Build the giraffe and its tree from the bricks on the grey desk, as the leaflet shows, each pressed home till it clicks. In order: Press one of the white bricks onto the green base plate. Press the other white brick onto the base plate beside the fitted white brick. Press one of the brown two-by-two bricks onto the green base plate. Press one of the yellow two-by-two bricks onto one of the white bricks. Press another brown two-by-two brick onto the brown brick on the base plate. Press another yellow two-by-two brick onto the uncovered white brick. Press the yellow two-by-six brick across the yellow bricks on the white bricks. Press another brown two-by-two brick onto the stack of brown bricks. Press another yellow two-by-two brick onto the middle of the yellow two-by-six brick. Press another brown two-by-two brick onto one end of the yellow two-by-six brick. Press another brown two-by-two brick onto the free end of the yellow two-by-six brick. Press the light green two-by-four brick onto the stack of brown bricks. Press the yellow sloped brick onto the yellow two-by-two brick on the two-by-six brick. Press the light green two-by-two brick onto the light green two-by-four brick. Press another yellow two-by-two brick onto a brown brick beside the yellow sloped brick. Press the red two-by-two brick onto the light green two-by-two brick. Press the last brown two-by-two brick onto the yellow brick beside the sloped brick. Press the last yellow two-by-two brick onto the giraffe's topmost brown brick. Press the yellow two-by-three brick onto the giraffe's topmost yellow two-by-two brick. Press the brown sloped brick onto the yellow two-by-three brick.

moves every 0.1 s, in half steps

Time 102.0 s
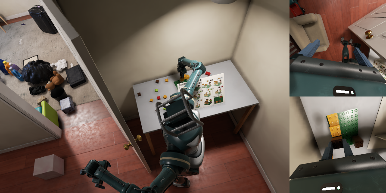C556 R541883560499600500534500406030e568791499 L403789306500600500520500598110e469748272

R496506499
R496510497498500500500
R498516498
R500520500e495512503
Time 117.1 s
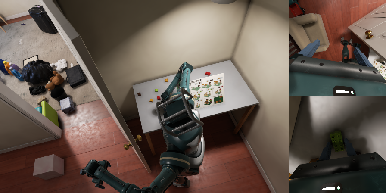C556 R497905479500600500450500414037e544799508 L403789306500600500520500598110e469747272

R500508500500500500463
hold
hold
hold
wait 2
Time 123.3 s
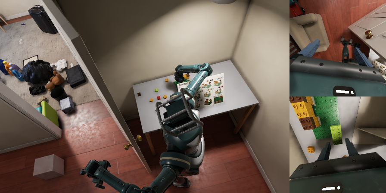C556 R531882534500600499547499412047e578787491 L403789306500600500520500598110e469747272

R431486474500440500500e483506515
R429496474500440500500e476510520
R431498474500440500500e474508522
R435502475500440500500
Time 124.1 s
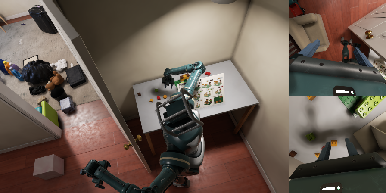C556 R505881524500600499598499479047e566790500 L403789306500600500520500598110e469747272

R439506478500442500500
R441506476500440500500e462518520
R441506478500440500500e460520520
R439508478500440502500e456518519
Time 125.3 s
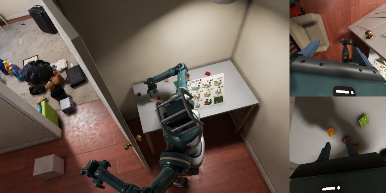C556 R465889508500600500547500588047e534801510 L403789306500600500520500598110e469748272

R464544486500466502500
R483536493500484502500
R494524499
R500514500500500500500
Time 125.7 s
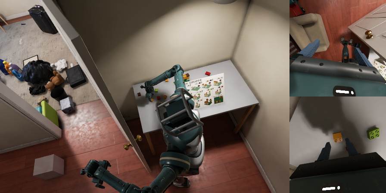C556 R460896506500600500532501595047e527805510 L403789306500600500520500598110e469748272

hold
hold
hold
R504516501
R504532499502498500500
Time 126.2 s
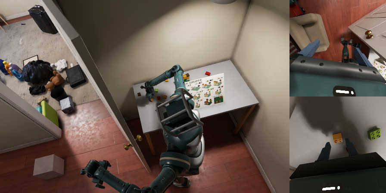C556 R461898506500600500532501595047e527805510 L403789306500600500520500598110e469748272

R504542499
R500538500500500500460
R500528500500500500460
R500516500500500500460
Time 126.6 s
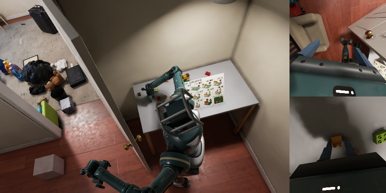C556 R461905506500600500532500595035e524808510 L403789306500600500520500598110e469748272

R500506500500500500465
hold
hold
R502490500500502500500
R506472503500508500500
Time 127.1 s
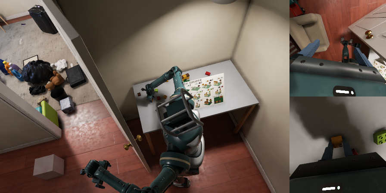C556 R461905506500600500532500595030e524808510 L403789306500600500520500598110e469748272

R518444513500526500500
R537428522500544500500
R555430534500554500500
R566444542500558500500
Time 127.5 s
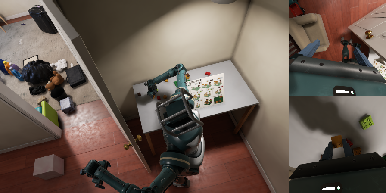C556 R468893511500600501556500583030e535801510 L403789306500600500520500598110e469748272

R572458544500560500500
R574466545500560500500
R572470544498560500500e565478485
R572474544498560500500e562484482
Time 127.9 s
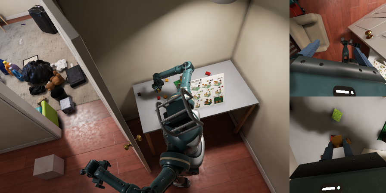C556 R483885520500600500586500552030e549795507 L403789306500600500520500598110e469748272

R570478544500560500500
R570482544500560498500
R570484542500558498500
R570484542500558500500
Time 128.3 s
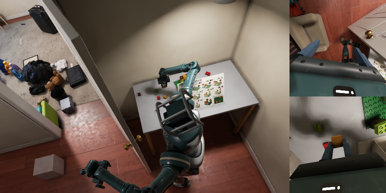C556 R497881529501600499599499511030e560792503 L403789306500600500520500598110e469748272

R570484544502560500500
R570486544500560500500e536492480
R570488544500558500500e532494481
R572490544500558500500e529498483
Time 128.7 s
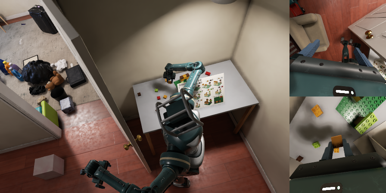C556 R512878539500600499595500468030e567790499 L403789306500600500520500598110e469748272

R573490547500560500500
R575490547500560500500
R577492547500558500500
R579494548502558500500
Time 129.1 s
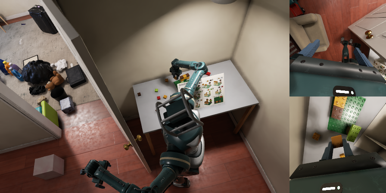C556 R527876549500600499573500432030e571789496 L403789306500600500520500598110e469747272

R582498552502560500500
R584502553500558500500
R573512547500546500500e495516505
R555520536500530498500e493524507
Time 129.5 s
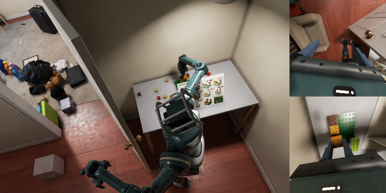C556 R544876559499600499541500409030e572790496 L403789306500600500520500598110e469747272

R529520519500514498500e490516509
R511516506
R502510500
R498508500
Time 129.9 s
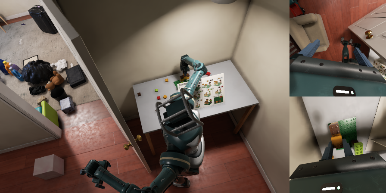C556 R548880562500600499535499406030e570792497 L403789306500600500520500598110e469747272

hold
R500502500
R500502500
hold
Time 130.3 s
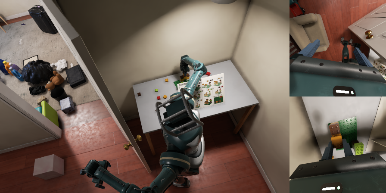C556 R548880562500600499535500406030e570793497 L403789306500600500520500598110e469747272

hold
hold
R498510500
R496518501500502502500
R496520501
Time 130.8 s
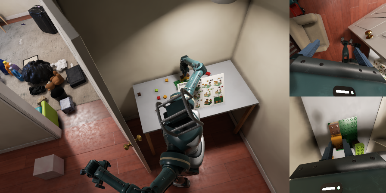C556 R547882562499600499535500406030e569793498 L403789306500600500520500598110e469747272

R500514502
R500510500
R500506500
hold
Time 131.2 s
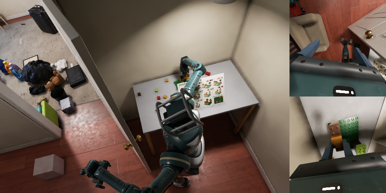C556 R547884562499600500534500406030e568794499 L403789306500600500520500598110e469747272

R500504500
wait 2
R500512500
R500518500
R500522500
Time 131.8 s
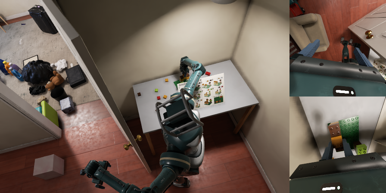C556 R547885562499600500534500406030e568795499 L403789305500600500520500598110e469747272

R500526500
hold
hold
R500514500
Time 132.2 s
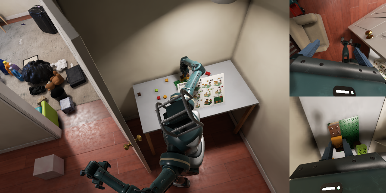C556 R547885562499600500534500406030e567795499 L403789305500600500520500598110e469747272

R500502500500498500517
R500500500
hold
hold
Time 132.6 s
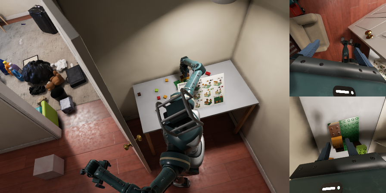C556 R547885562500600499535500406047e568794499 L403789306500600500520500598110e469747272

hold
hold
R500484500
R494468497500502500500
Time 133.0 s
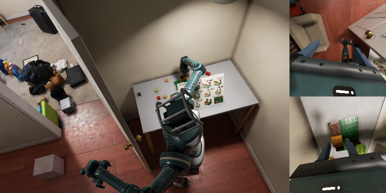C556 R547883562499600500535500406047e568794499 L403789306500600500520500598110e469747272

R469458489500506500500
R439460480500510500500e507486495
R414474471500514500500
R400490469500516500500
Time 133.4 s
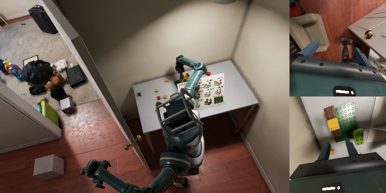C556 R534876557499600500527500404047e570790498 L403789306500600500520500598110e469747272

R396502466500518500500
R396506466500518500500
R396508464500520500500
R396512464500520500500
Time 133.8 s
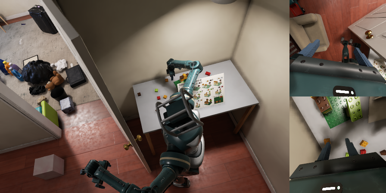C556 R512878550500600500514500401047e563790502 L403789306500600500520500598110e469747272

R396516464500520500500
R398518467500520500500
R400522467500520500500
R402528467500518500500
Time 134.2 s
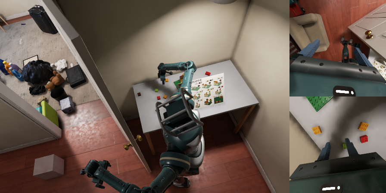C556 R491882542500600499500499400047e551794506 L403789306500600500520500598110e469747272

R404538468500518500500
R410546471500516500500
R433554477500512500500
R460556487502508502500
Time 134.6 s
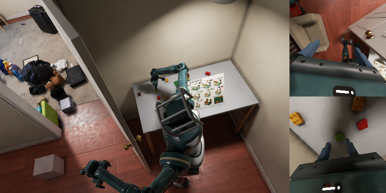C556 R475892537500600499489499401047e537800510 L403789306500600500520500598110e469747272

R483544495
R494526499500502500500
R500512500
R502506500500500500500
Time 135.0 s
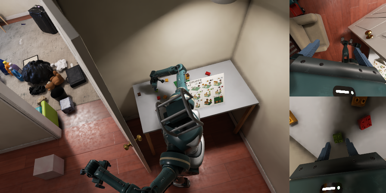C556 R474897536500600499488499401047e533803510 L403789306500600500520500598110e469747272

hold
R500500500
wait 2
R500514498500498500500
R500530498
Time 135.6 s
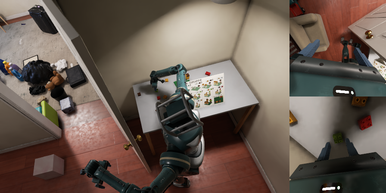C556 R474898536500600500488500401047e533803510 L403789306500600500520500598110e469747272

R500538498
R500536500502500500460
R500528500502500500460
R500516500500500500460
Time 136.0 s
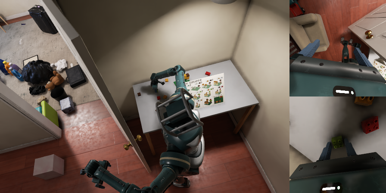C556 R474905536500600500489500401037e530806510 L403789306500600500520500598110e469747272

R500506500500500500463
hold
hold
R500488500
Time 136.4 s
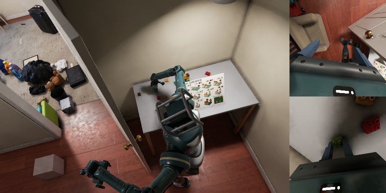C556 R474906536500600500489500401030e529806510 L403789306500600500520500598110e469747272

R504470499500496500500
R516440499500492500500
R535420500500486500500
R559420502498484500500
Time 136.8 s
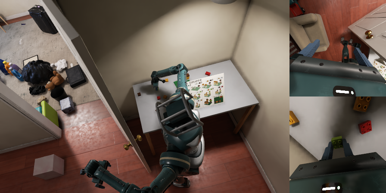C556 R477895536500600501494501400030e537801510 L403789306500600500520500598110e469747272

R577430501498482500500e586460484 Le500500500
R591444499498480500500
R598454498498478500500
R604462499500478500500
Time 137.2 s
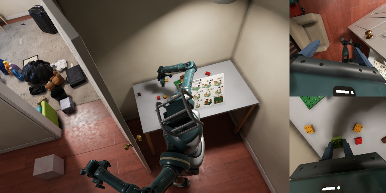C556 R495882536500600500509500400030e555793505 L403789306500600500520500598110e469747272

R604468499500478500500e582468459
R606474499500478500500e576476456
R605480501498480500500
R608486500498480500500
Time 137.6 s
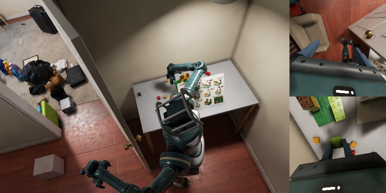C556 R517877536499600500524500403030e571787496 L403789306500600500520500598110e469747272

R604494499498482500500
R587508500500486500500
R565520501500490498500e524504480
R534522502e512506490
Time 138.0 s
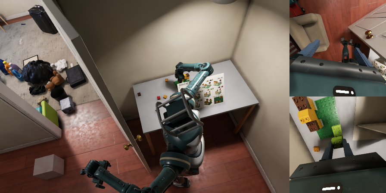C556 R535878536499600500534500406030e580784489 L403789306500600500520500598110e469747272

R512518500500498500500
R502512500
R498506500
R498504500
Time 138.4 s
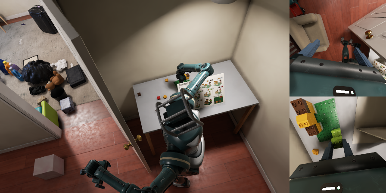C556 R536880537499600500535500406030e580785489 L403789306500600500520500598110e469748272

hold
hold
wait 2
R500508500
R502516500498502498500
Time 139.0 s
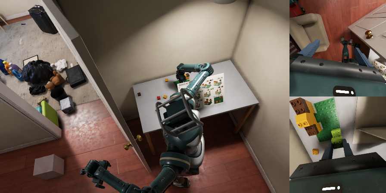C556 R536881536499600500535500406030e579785489 L403789306500600500520500598110e469748272

R502518500
R500512500
R500508500
R500506500
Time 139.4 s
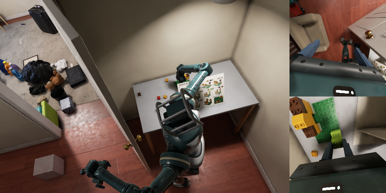C556 R536884536500600499534499406030e578786491 L403789306500600500520500598110e469748272

R500506500
hold
hold
R500512500
R500518500
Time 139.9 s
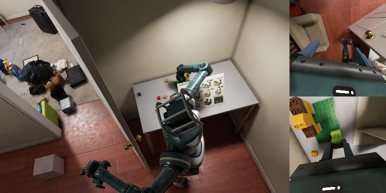C556 R536884536500600499534499406030e578786491 L403789306500600500520500598110e469748272

R500524500
R500526500
hold
hold
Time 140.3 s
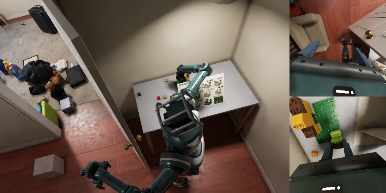C556 R536885536500600500534500406030e577786491 L403789305500600500520500598110e469748272

R500514500
R500504500498500500517
R500500500
hold
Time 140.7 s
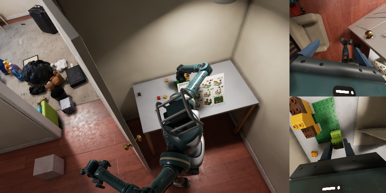C556 R536885537500600499534499406040e578786491 L403789306500600500520500598110e469748272

hold
hold
hold
R500484500
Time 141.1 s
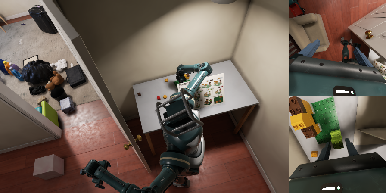C556 R536885536500600499534499406047e578786491 L403789306500600500520500598110e469748272

R494466501500498500500e512492488
R464456506500486500500e500498500
R429462510500474500500e479502519
R406480503500466500500e462508532
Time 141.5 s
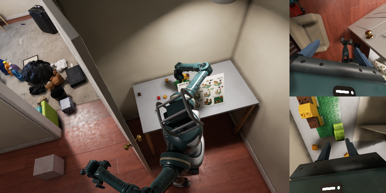C556 R529877538500600499543499410047e577785492 L404789306500600500520500598110e469747272

R400498491500462500500e455516537
R403510476500462500500e456520535
R411516463500462500500
R421524448502462500500
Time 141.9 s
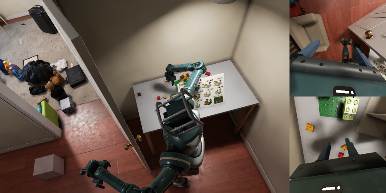C556 R510878533500600499566499424047e568789499 L403789306500600500520500598110e469747272

R431532438502460500500
R443544430500460500500
R453554427500464500500
R470562440500472502500
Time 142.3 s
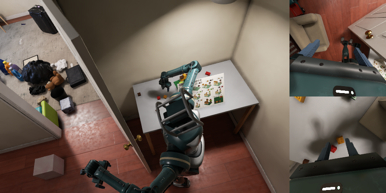C556 R497887519501600500584500445047e559791503 L403789306500600500520500598110e469747272

R482560461500480502500
R495546481500490500500
R499528494
R500514500
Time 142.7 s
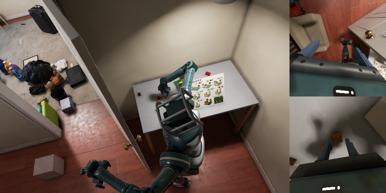C556 R495896513500600500589500453047e553793506 L403789306500600500520500598110e469747272

hold
hold
hold
R500516500
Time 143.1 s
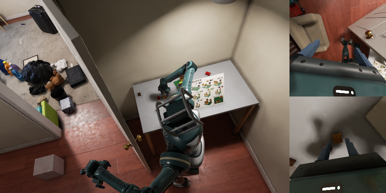C556 R495897513500600500588500453047e553793506 L403789306500600500520500598110e469747272

R500532500498500500500
R500540500
R500538502500500500460
R500528500500500500460
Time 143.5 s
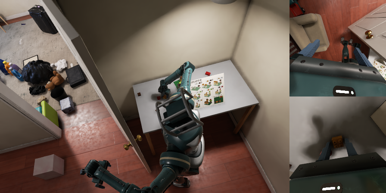C556 R495905514500600500588500453039e548796507 L403789306500600500520500598110e469747272

R500516500500500500460
R500506500500500502465
hold
R500504500500500500500
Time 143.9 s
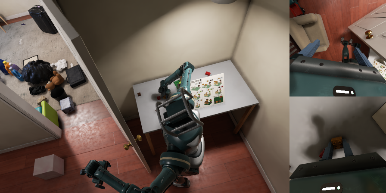C556 R495906513500600500588500453030e547796508 L403789306500600500520500598110e469747272

hold
hold
R500488500500502500500
R504468503500504500500
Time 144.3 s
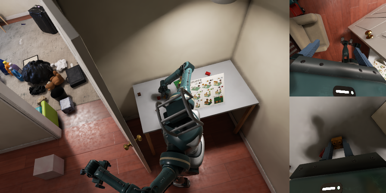C556 R495905513500600500588500453030e548796508 L403789306500600500520500598110e469747272

R512436512500512500500e551480484
R526416525500520500500
R542414541500528500500
R556424554498530500500
